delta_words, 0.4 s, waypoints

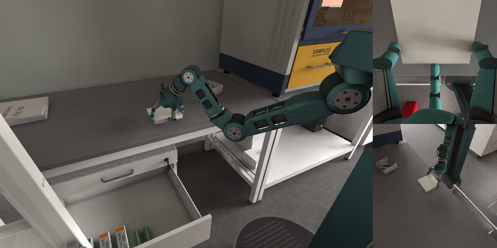R -73 450 774, -9 98 18, 99 11 -8, 99, tips 0 -84 152, 74 43 151, 3 -2 142. Camera 1338, 0 52 85, 100 0 0

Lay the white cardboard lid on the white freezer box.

R right 87 up 39 away 131 tipnear 2 ccw 3 tipright 8 close 14t500504502i494497502m500500500
